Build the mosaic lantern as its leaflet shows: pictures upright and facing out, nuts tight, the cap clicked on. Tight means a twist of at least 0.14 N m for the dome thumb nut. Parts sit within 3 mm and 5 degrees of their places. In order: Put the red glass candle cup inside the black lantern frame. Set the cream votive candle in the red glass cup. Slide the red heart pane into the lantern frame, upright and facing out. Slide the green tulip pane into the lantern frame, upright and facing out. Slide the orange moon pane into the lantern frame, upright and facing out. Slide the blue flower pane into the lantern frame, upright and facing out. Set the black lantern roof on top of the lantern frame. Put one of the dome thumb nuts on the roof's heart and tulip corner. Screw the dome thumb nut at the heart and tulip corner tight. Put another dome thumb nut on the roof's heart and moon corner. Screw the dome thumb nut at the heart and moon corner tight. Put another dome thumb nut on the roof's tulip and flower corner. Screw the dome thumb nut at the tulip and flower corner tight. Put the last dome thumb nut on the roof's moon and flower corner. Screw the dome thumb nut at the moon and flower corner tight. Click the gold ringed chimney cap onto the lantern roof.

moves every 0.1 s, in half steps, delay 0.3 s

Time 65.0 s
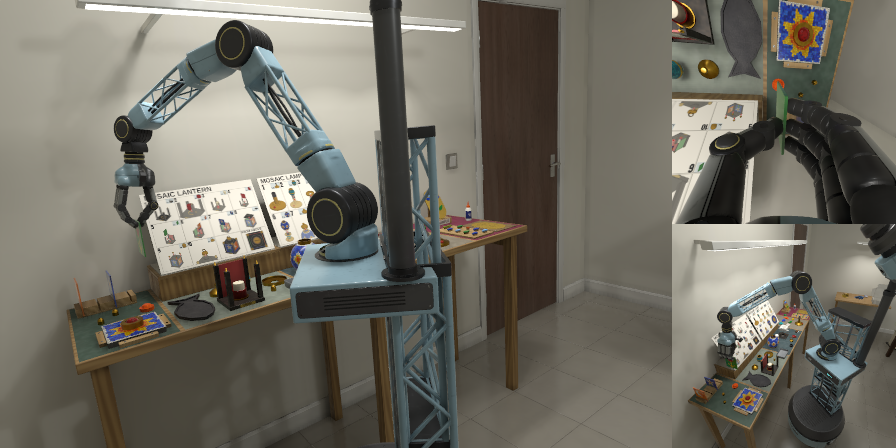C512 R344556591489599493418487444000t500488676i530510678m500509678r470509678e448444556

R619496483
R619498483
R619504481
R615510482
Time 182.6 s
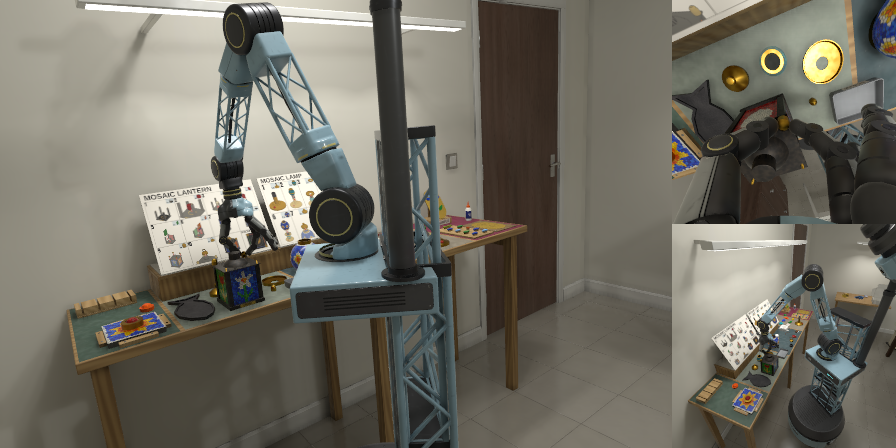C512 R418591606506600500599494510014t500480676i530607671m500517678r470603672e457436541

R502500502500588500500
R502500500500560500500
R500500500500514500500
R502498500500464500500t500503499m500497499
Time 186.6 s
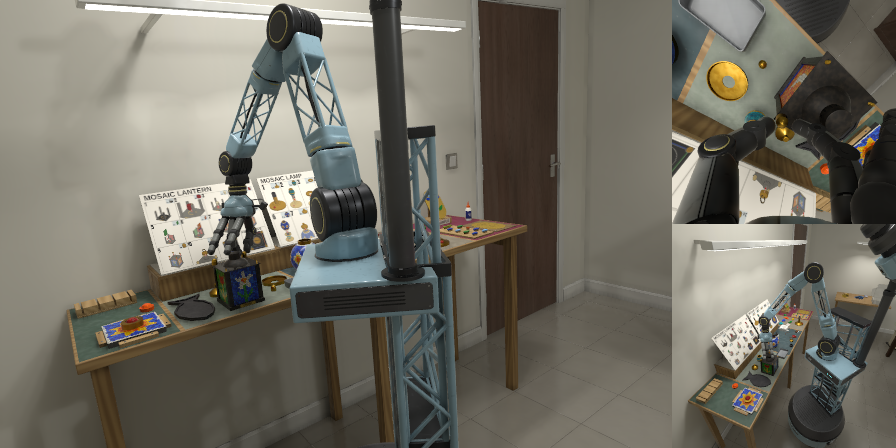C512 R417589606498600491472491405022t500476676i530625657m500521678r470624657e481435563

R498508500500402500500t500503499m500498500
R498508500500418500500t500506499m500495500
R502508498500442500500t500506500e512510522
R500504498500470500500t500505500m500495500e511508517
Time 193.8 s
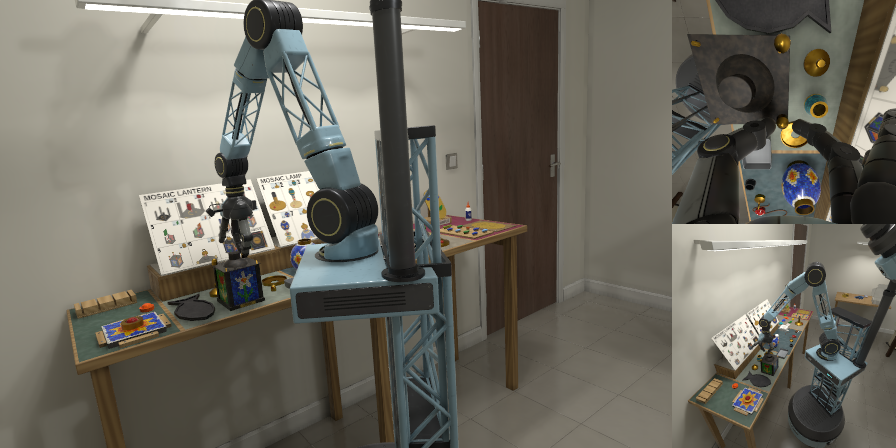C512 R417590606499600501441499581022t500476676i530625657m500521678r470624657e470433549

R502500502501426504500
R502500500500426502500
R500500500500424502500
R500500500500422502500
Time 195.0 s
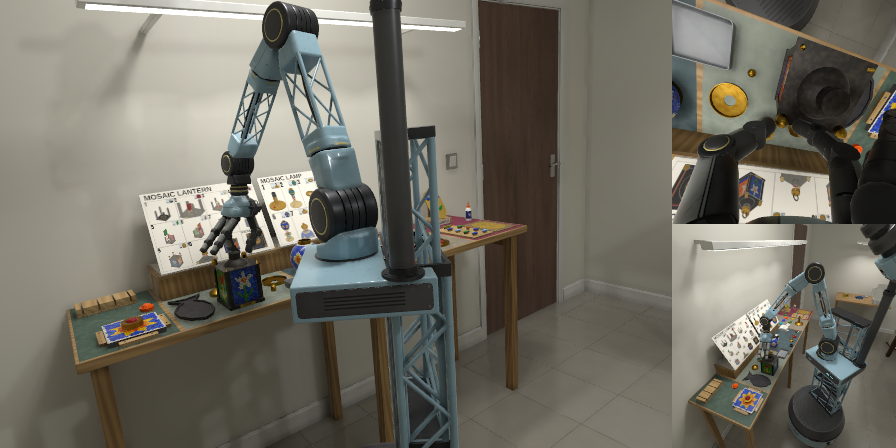C512 R417589606495600492438491422022t500476676i530625657m500521678r470625657e479434559

R498500500500400500500
R500504500500398500500
R500508500500402500500t500502500m500498500
R500510498500420500500t500505500m500495500
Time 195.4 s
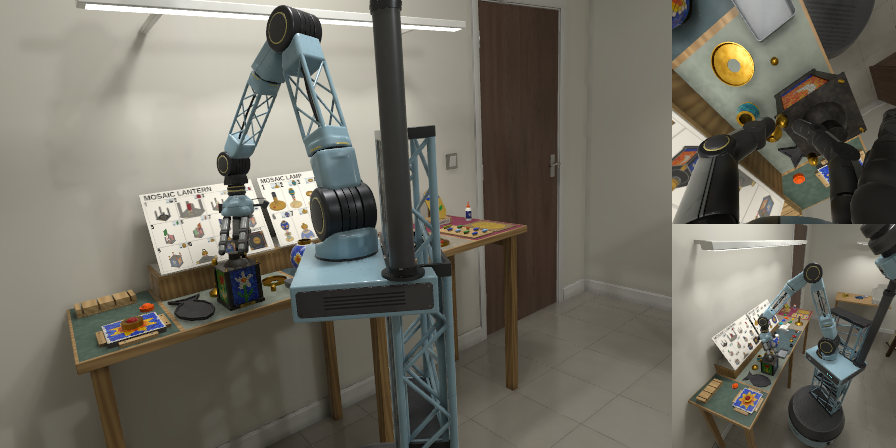C512 R417589606500600490505490401022t500476676i530625657m500521678r470625657e481436565

R500508498502442500500e510510523
R500506500502470500500t500505500m500495500
R500502500500492500500t500499500m500495500
R500500498t500502499m500498499
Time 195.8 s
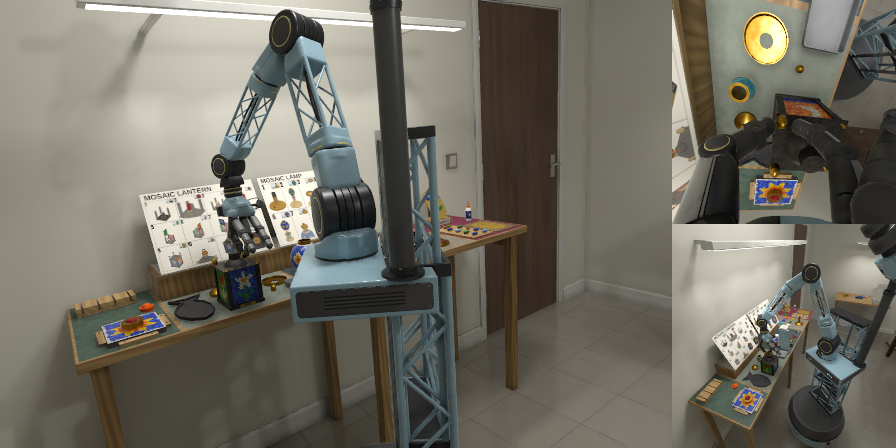C512 R417591606506600492568490428019t500478676i530625657m500520678r470625657e482438570

Rt500504498i500497502m500494497r500498501
R500500500500508500500t500506498i500493506m500494497r500494505
R500500500500536500500i500493506r500493506
R500500500500568500500i500492506r500492506
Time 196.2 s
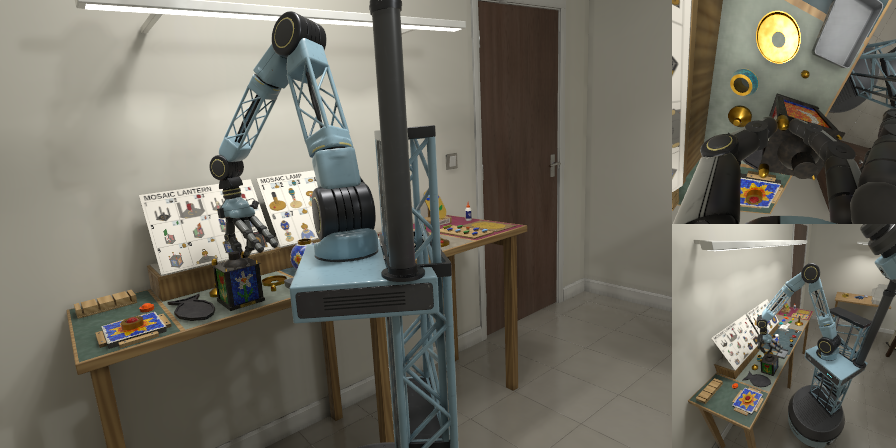C512 R417591606507600494578491438015t500479676i530625657m500517679r470625657e483438572

R502500500500590500500i500492506r500492506
R502500500500600500500i500492506r500492506
R502500500500600500500i500492505r500492505
R500500498500600500500i500493504r500492505
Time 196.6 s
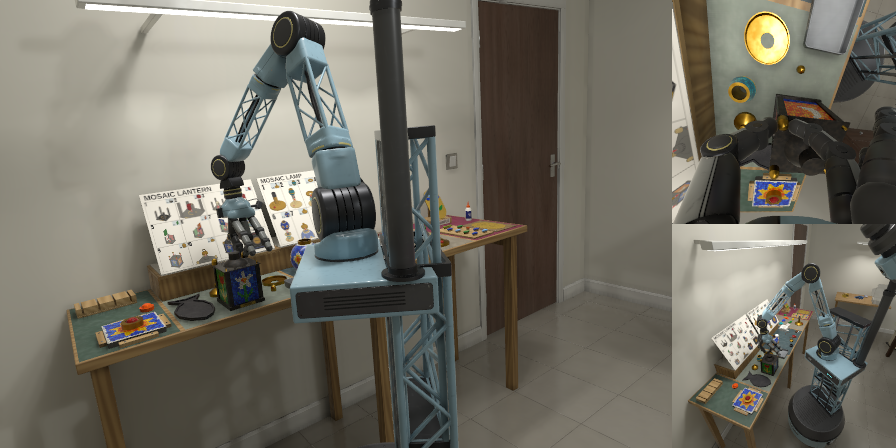C512 R417591606505600492558491419013t500480676i530617663m500516678r470618663e482438570

R500500498500598500500
R502500498500596500500i500495502r500495503
R502500500500592500500
R500500500500590500500
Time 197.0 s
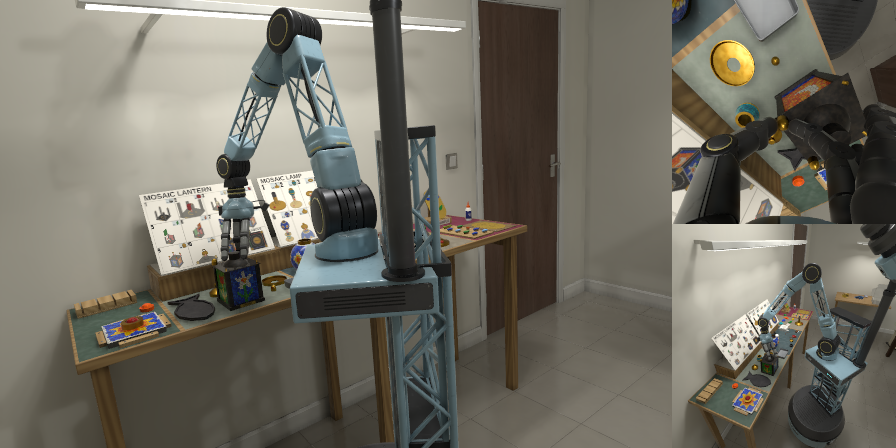C512 R417591606499600491487491401013t500480676i530607670m500516678r470608670e480436565

R500500498500588500500
R500500498500586500500
R500500498500582500500
R500500498500580500500
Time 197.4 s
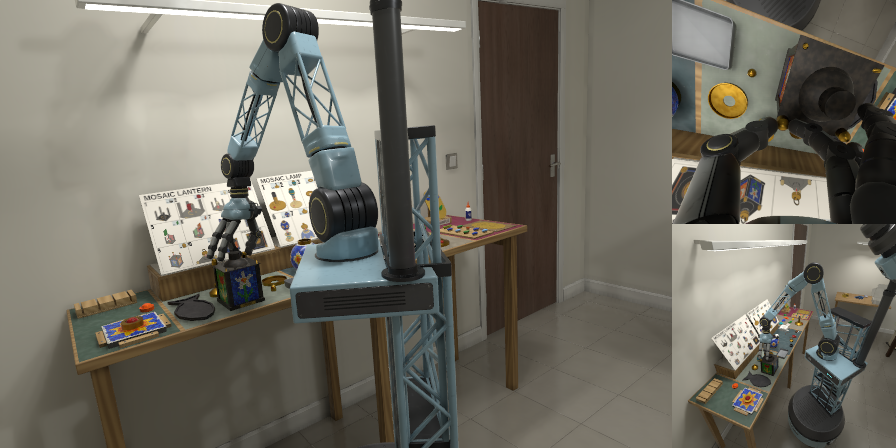C512 R417591606494600494426492433013t500480676i530602672m500516678r470603672e478435560

R500500500500578500500
R500500498500576498500
R498500498499576496500
R498500500499576496500
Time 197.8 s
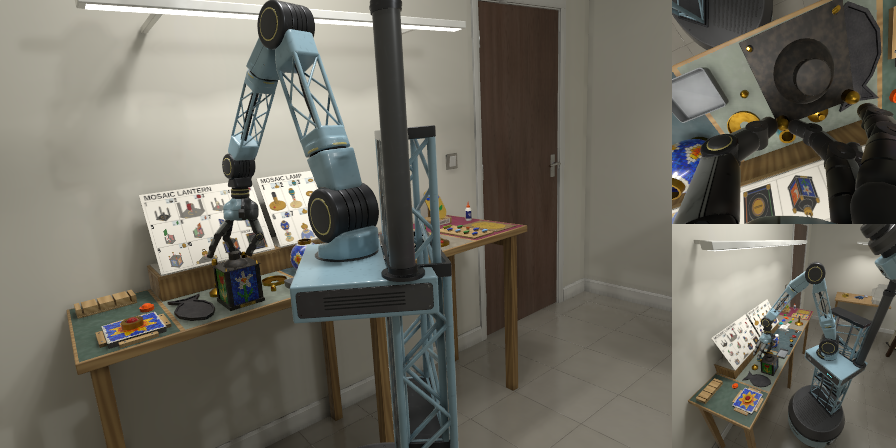C512 R417591606492600498401492490013t500479676i530602672m500516678r470603672e476433555

R498500500497576496500
R498502500497576494500
R498502502495582495500
R498502502493588495500
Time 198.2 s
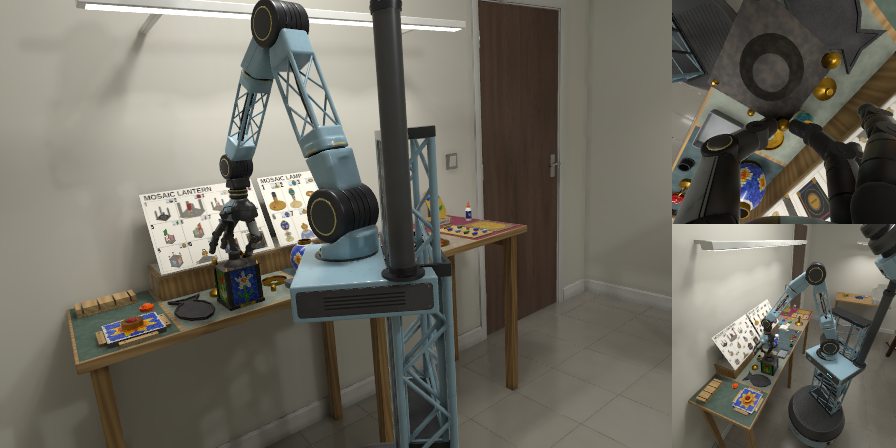C512 R417591606495600502412495546013t500480676i530602672m500516678r470603672e472433551

R500502502493590497500
R500502502496592499500
R500502500498592498500
R500502500498590500500
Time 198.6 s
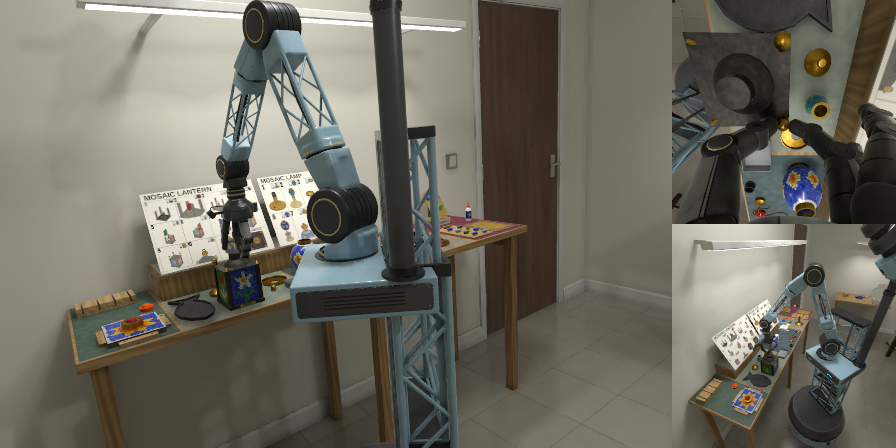C512 R417592606500600500455500589013t500480676i530602672m500516677r470603672e467434549

R500502500500588500500
R500502500502586498500e490500487
R500502498504584497500
R500500498504582497500
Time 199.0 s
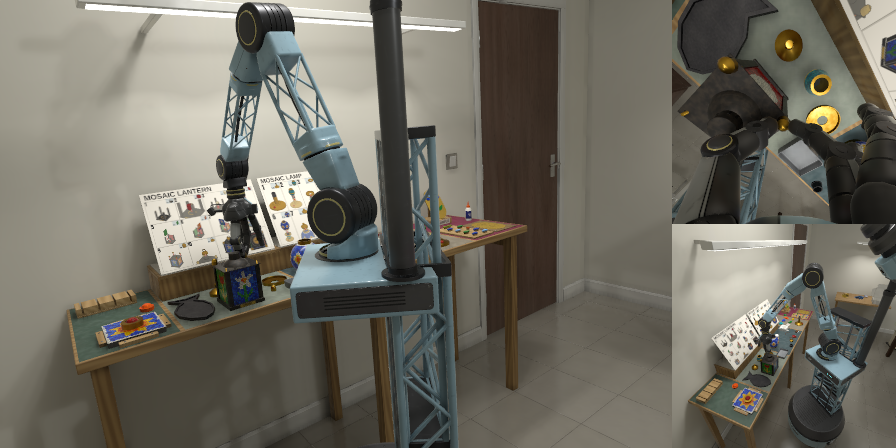C512 R418592607500600498523502597013t500480676i530602672m500516677r470603672e464435547

R500500498503580495500
R498500500503580493500
R498500500503580493500
R500500500503584493500
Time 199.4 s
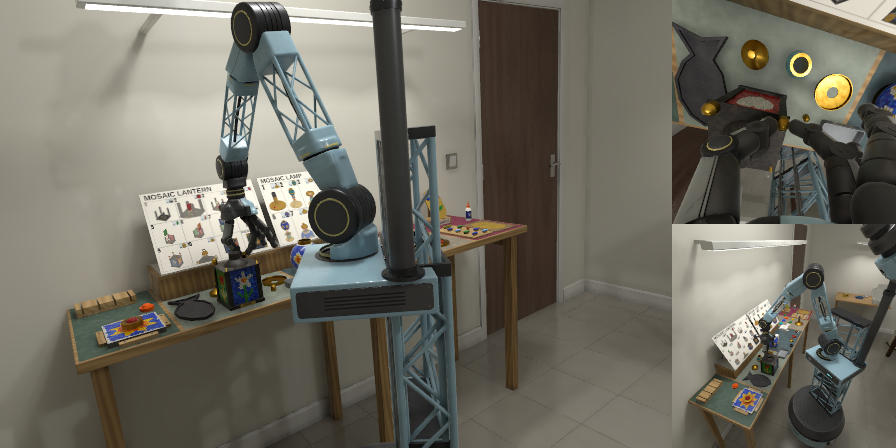C512 R418591606501600500576499565013t500480676i530602672m500516677r470603672e461435543

R500500500501590494500
R500498500499596494500
R500500500497602496500
R500500500500602498500
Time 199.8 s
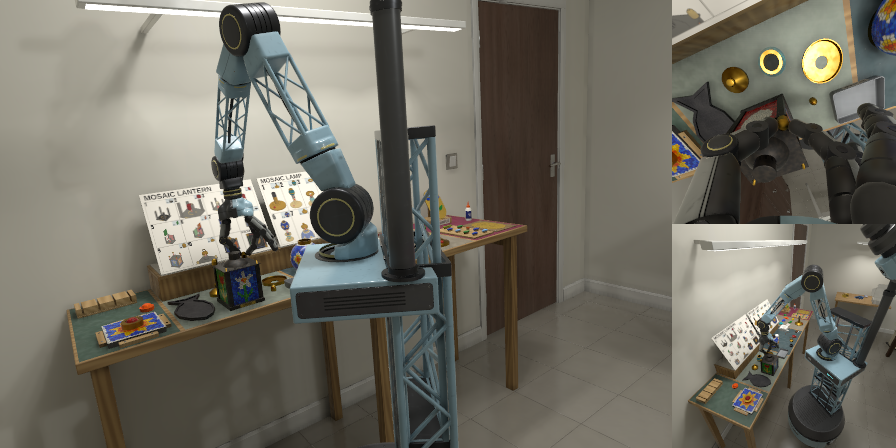C512 R418591606506600500599494508013t500480676i530602672m500516678r470603672e455437539

R500500500500592498500
R500500500500564500500
R500500502500518500500
R502498500500468500500t500503499m500497499
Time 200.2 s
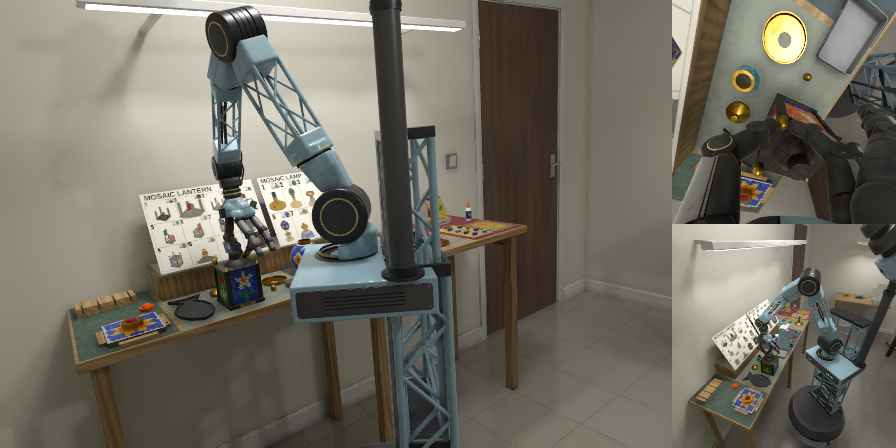C512 R417591606507600494578491438013t500480676i530602672m500516678r470603672e447440536

R502496500500424500500t500501500m500499500
R502492500500400500500t500499500m500501500
R500490500500394502500t500499500e543482515
R500492498501398504500t500498500m500502500
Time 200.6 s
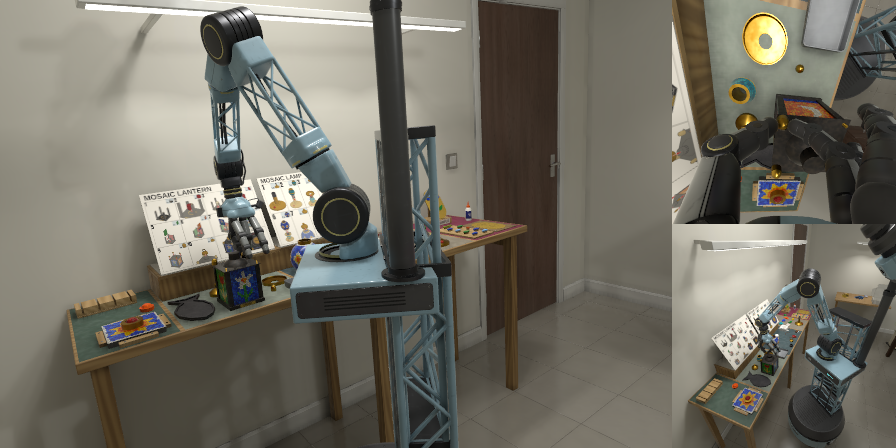C512 R417591606506600493566491425012t500480676i530602672m500516677r470603672e446440535

R502496500501406506500t500498500i500503499m500503500r500503498
R500500500499412506500t500497500i500511494m500505500r500512493
R500502500499416506500i500516490r500516489
R500500502497420507500i500516489r500515489
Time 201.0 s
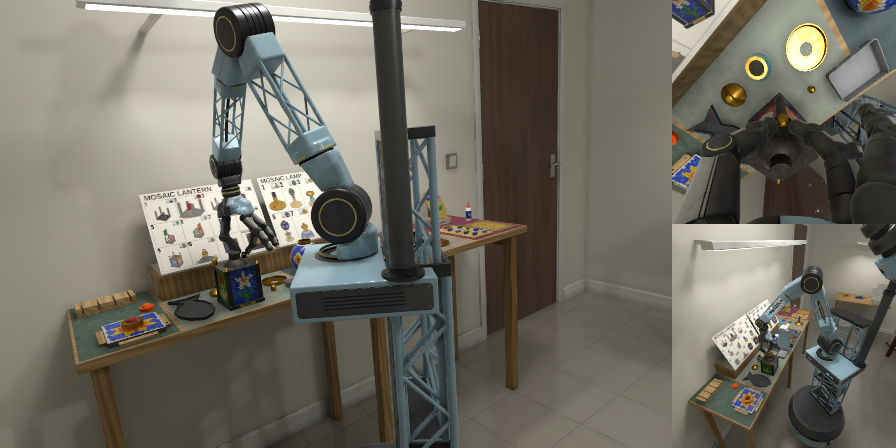C512 R418589606508600499599492492014t500479676i530602672m500516678r470603672e454437538

R502500502497422507500i500512491r500507494
R502500500497420505500i500507494r500510491
R500502500496418503500i500504497
R498500500496418503500i500502498
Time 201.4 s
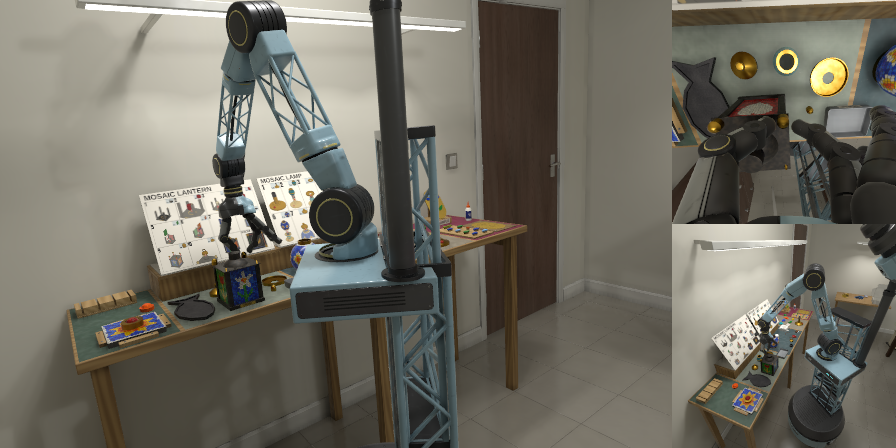C512 R418590606503600501584497554021t500476676i530617664m500521678r470616665e460435541

R498504502498414500500r500505496
R500506500500410500500t500501500i500501499m500501501r500504496
R500508498500418500500t500504500m500497501
R500508500502432500500t500505500m500496501
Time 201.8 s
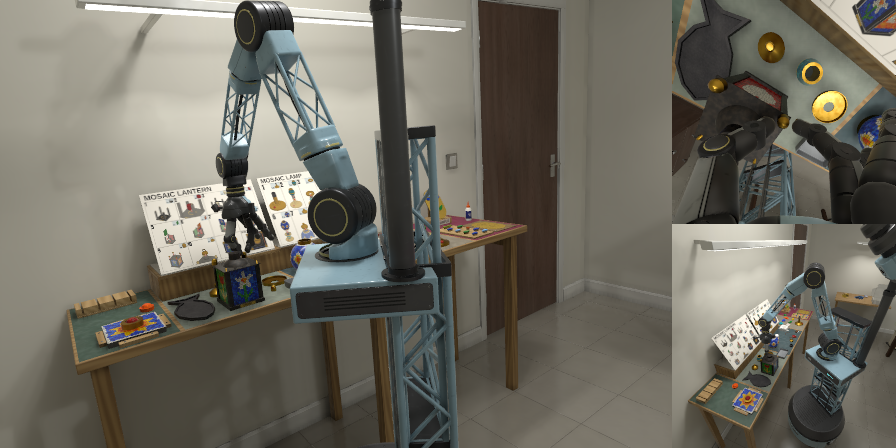C512 R417590606500600499538501592022t500476676i530624657m500521678r470621661e464434545

R500506500502456502500t500505500m500494500
Rt500501500m500494500
R500500500500498500500m500494500
Rt500503499i500498501m500495498r500499501
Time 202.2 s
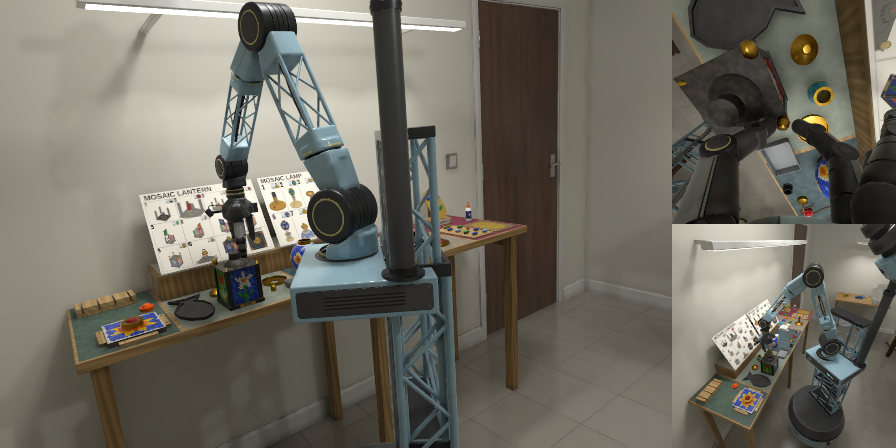C512 R417591606501600499478501598018t500478676i530625656m500520679r470624657e465435548

Rt500506498i500493506m500493497r500495504
R502500500498520500500i500493506r500493506
R502502502498548500500t500507498i500492506m500492497r500492506
R502502502498572500500i500492506r500492506
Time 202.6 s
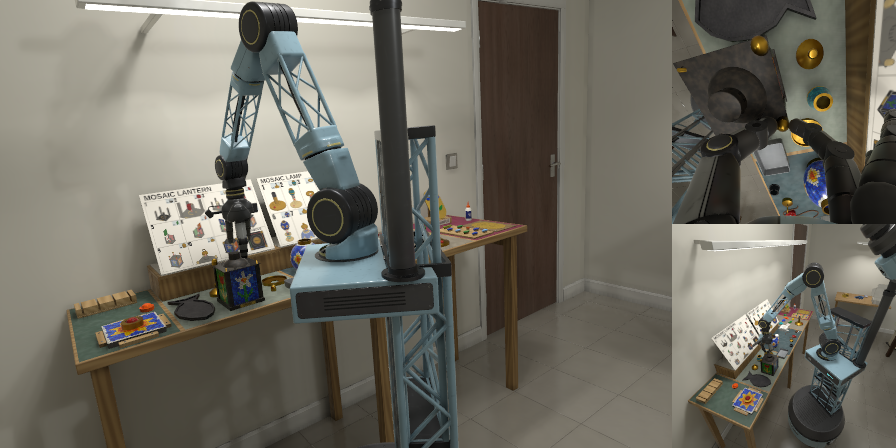C512 R417592606501600499470501596015t500479676i530625657m500516679r470624657e466435548

R502500500498586500500i500492506r500492506
R502500500500590500500i500492505r500493505
R500500500502588498500i500492505r500493505
R500500500504586497500i500492505r500492505e485500484
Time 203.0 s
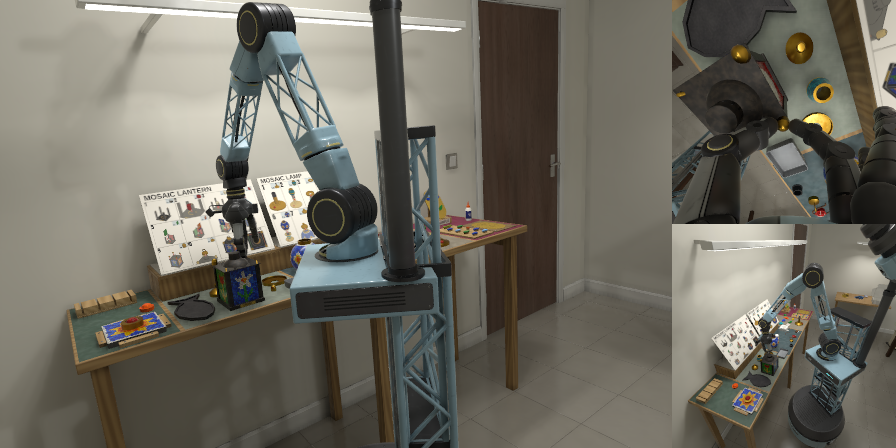C512 R417592606500600498502502600013t500480676i530616664m500516679r470616663e464435547

R500500500503582495500
R502500498503580495500r500495503
R500500498505580495500
R500498500503582493500
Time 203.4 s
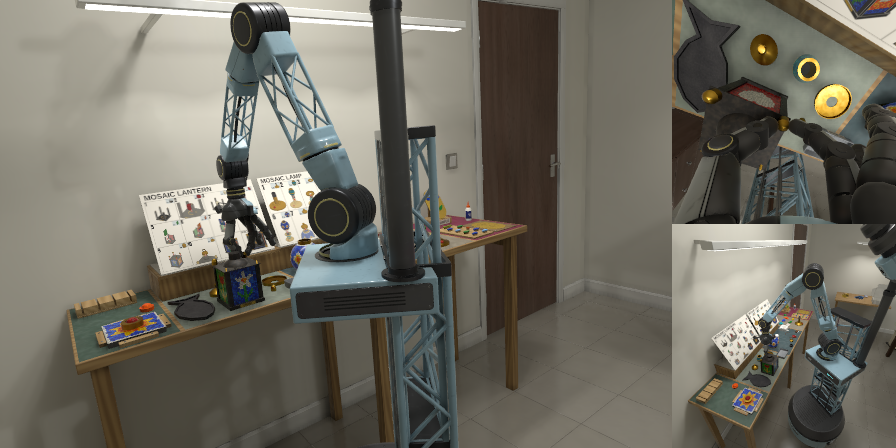C512 R418592606500600499563500577013t500480676i530606670m500516679r470608669e461435544

R498500500501586492500
R498500500501590492500
R498500500501594494500
R500500500499598496500
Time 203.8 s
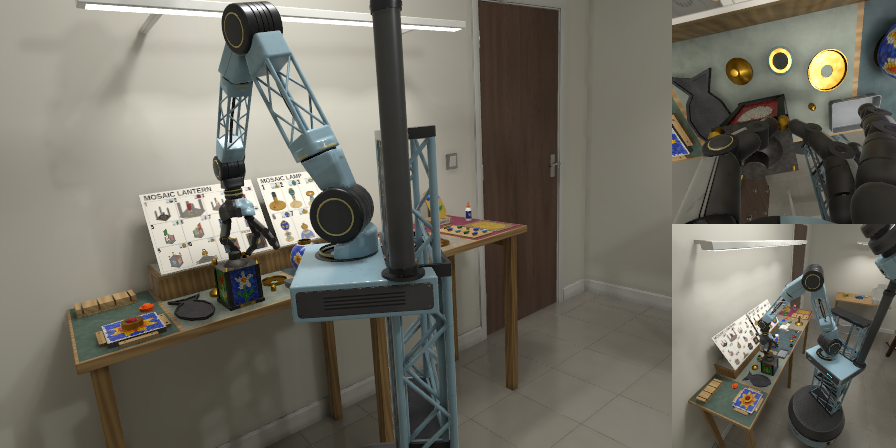C512 R418591606504600501596496527012t500480676i530603672m500515678r470603672e456436540

R500502502500600498500
R502502502500590500500e479510493
R500502500500574500500e478510489
R500502500498534500500e475512484
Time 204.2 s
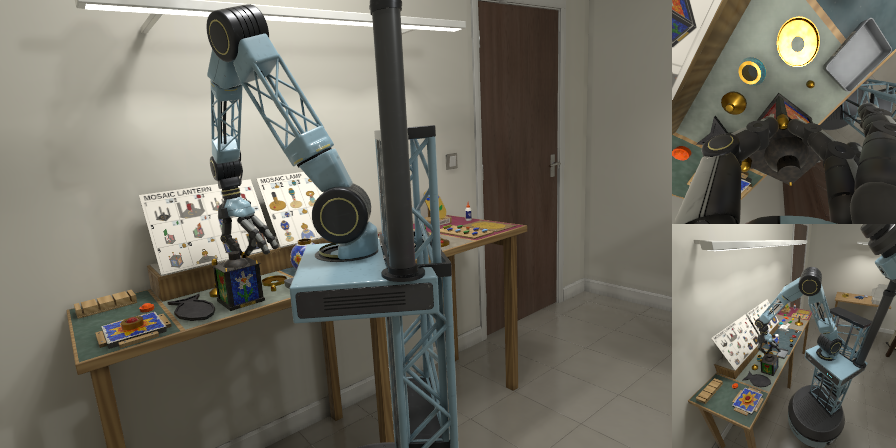C512 R417591606508600496590491458012t500480676i530603672m500515678r470603672e448439536

R500502500498490500500t500504498i500499500m500495498
R502498500500446500500t500501499i500499500m500498499
R502494500500412500500t500499500i500501500m500501500
R500492498500398502500i500501500
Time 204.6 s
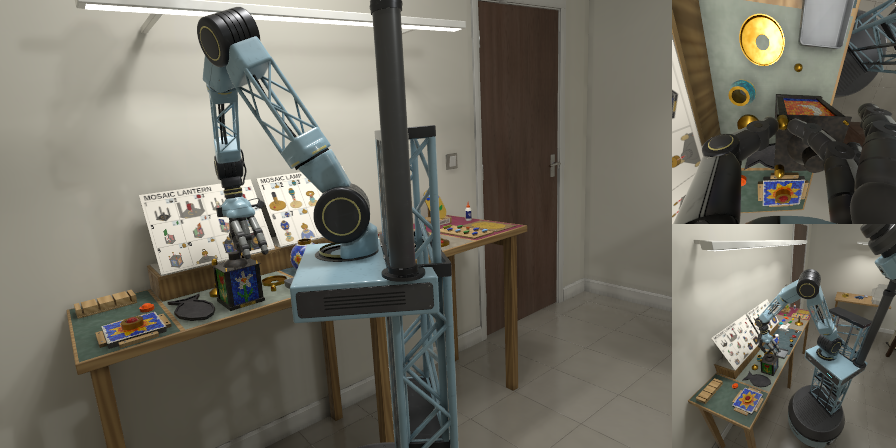C512 R417591606505600493558491419012t500481676i530603672m500515678r470603672e443441533

R500492500501398504500t500499500
R502494500501404506500m500502500
R502498500499410508500t500497500i500506496m500504500r500506496
R502504500497418509500t500496500i500513491m500505500r500513491
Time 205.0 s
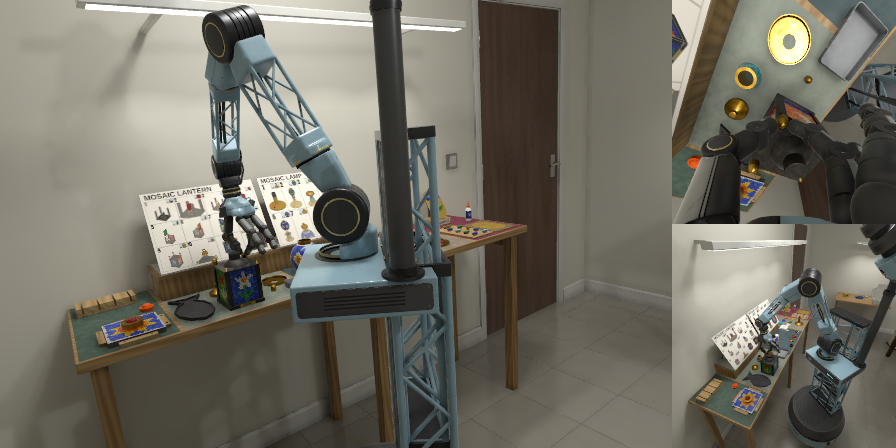C512 R418590606508600496592491462013t500480676i530604672m500516678r470603672e448439534

R500506502497424509500t500497500i500515489r500515490
R500508502496428511500t500501500i500516488m500499500r500517488
R502510502495434509500t500505500m500495500
R502510502495444509500i500507495
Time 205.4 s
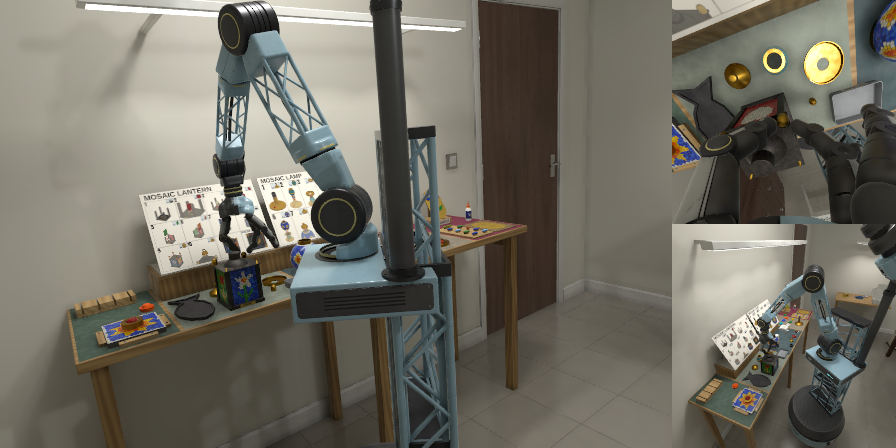C512 R418590606504600499596497529018t500478676i530608669m500519678r470608669e456436538

R500508500497464507500t500505500m500495500
Rt500501499m500498499
Rt500504498i500497503m500493497r500498502
Ri500493506m500492497r500494505
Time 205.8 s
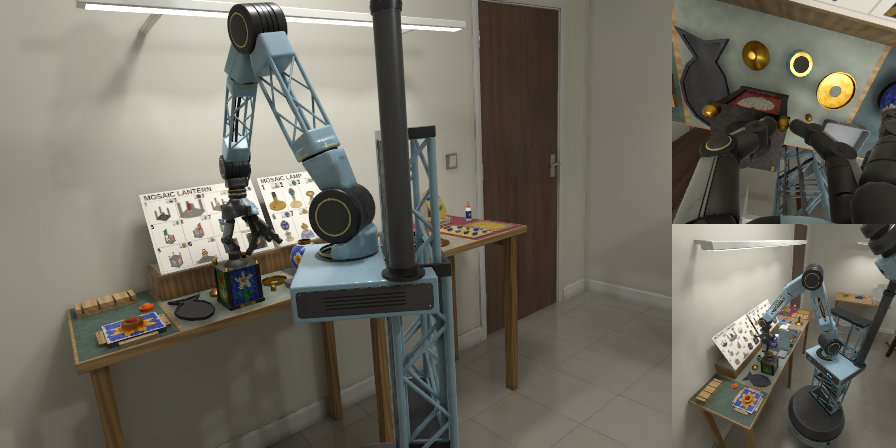C512 R418592607498600496570504571016t500479676i530624658m500518678r470625657e460436544

Rt500506498i500492506m500491497r500492507
R500500500500508500500t500512496i500493505m500482493r500493506
R502500500500518500500t500520492i500492506m500471486r500493505
R502500500500540500500t500524489i500492505m500465481r500494505
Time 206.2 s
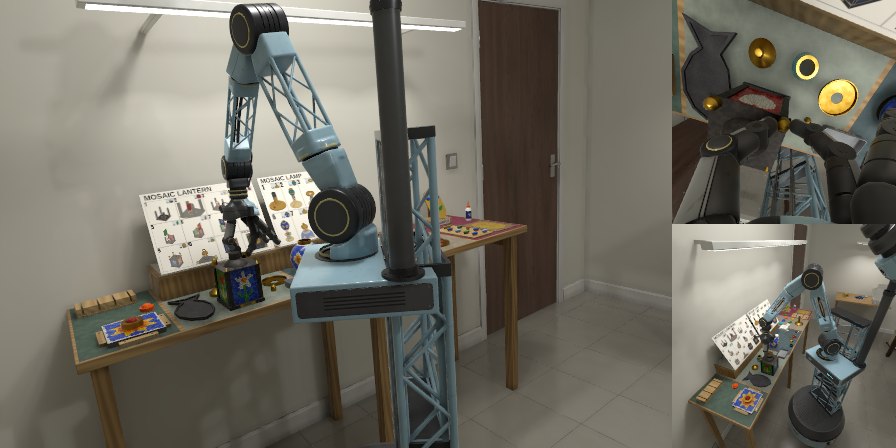C512 R418592607497600496566505575014t500479676i530623659m500517678r470623659e461436545

R502500498500566500500i500492505r500494504
R502500498500580498500i500492505r500492505
R502500498500584498500i500492505
R500500498501582496500i500492505m500466482r500493504
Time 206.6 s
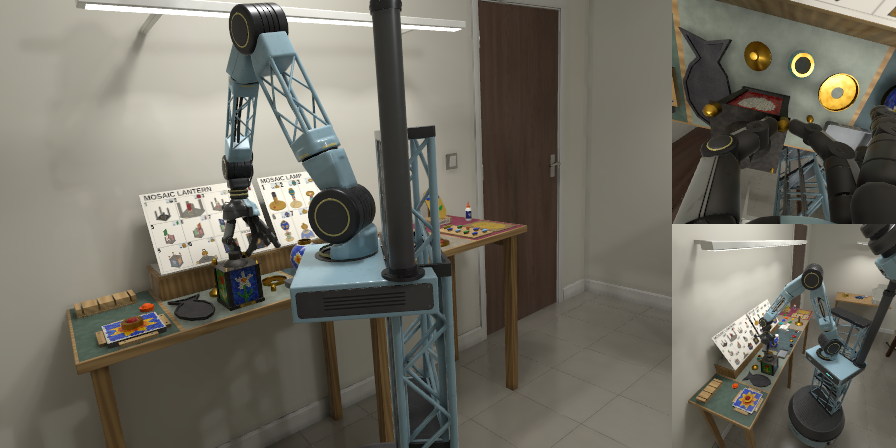C512 R418592607496600496576506564012t500480676i530613666m500515678r470614666e460436544

R500498498501578492500i500492504r500493504
R498498498498576488500i500493504r500493504
R498500498498580488500
R498500500498568490500i500496502r500496502
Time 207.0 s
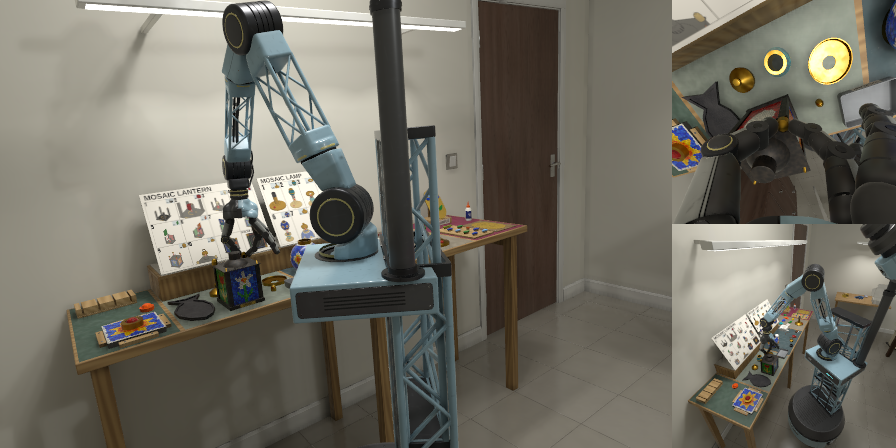C512 R418592606496600499600504509012t500481675i530603672m500515678r470606671e457436539

R500502500497536494500
hold
Rr500498501
hold
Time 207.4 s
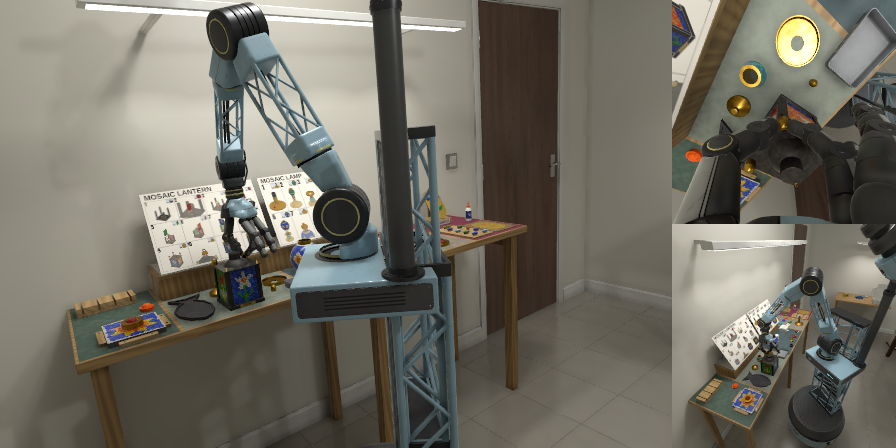C512 R418591606504600498589496455010t500481675i530597676m500514677r470600675e448439533

R500504500500512500500
R500504498500540500500e491504495
R500502498500558500500
R500504500500558500500
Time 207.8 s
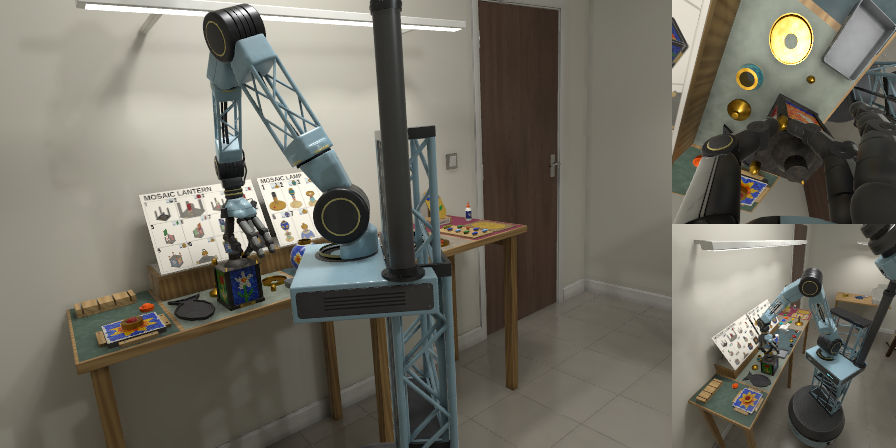C512 R418591606504600497587495451009t500482675i530595676m500514677r470597675e447439533

R500504500500544500500
hold
hold
R500504500500500500500
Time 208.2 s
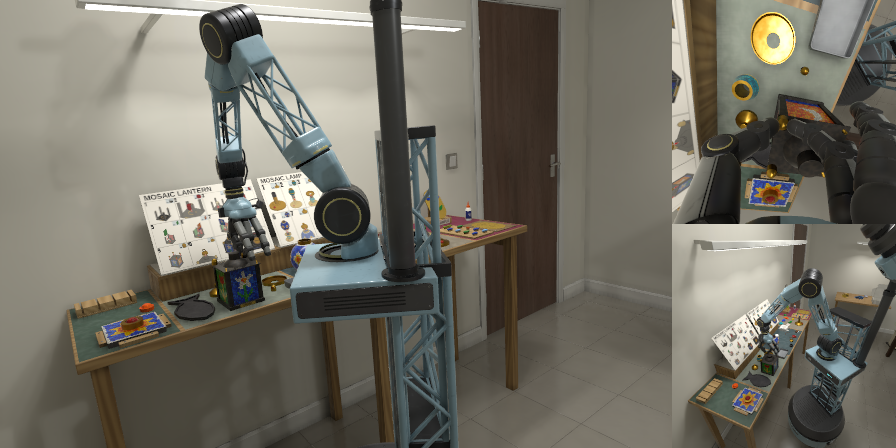C512 R418591606503600496565495424009t500482675i530595676m500514677r470597676e445440531

hold
Rt500512496m500481492
Rt500501500m500498500
Rt500499500m500501500
hold
Rt500499499m500500499
Rm500500499
Rt500497500m500502500
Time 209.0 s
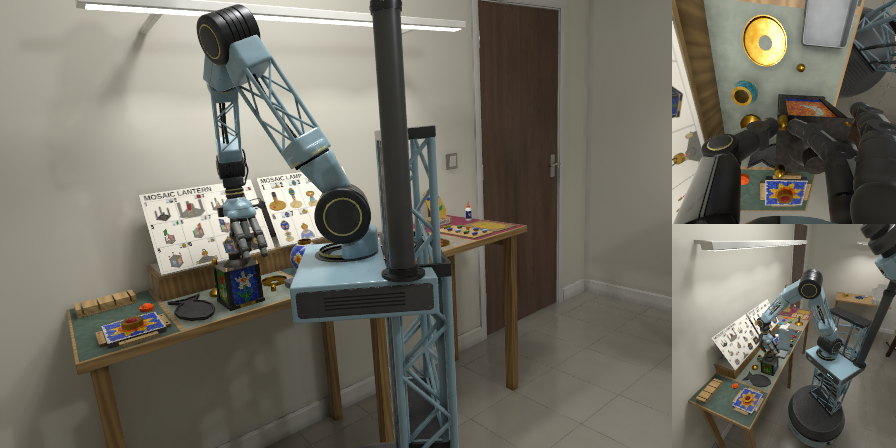C512 R418591606503600496557496418012t500481675i530595676m500516678r470597676e444441531

Rt500497500m500503500
Rt500497500
hold
R500492500t500496500i500515492m500505500r500513492
R500474500t500497501i500517491r500520488e503496481
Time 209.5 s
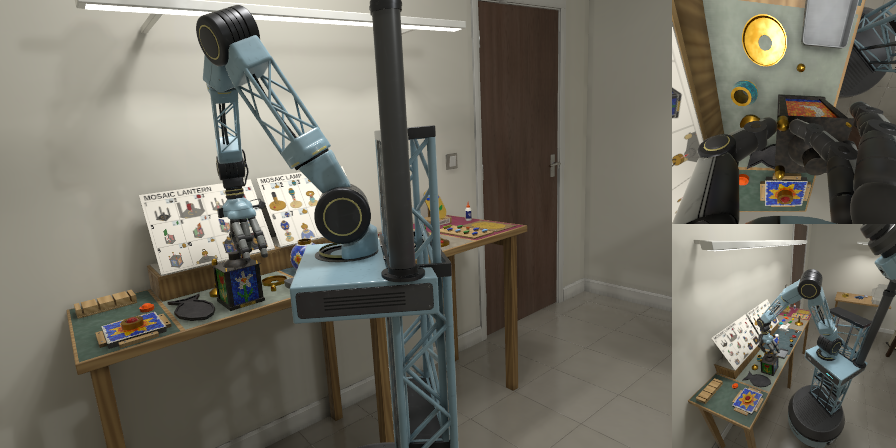C512 R418592606503600496557495418017t500478675i530595676m500518677r470597676e444441531

R506456501i500521487m500504501r500520487e512490472
R518444501500498500500i500516489r500516489e534482474
R546448507500494498500i500513490m500501501r500510492e539482478
R583470513498488498500i500508493m500501500r500507494e541482493
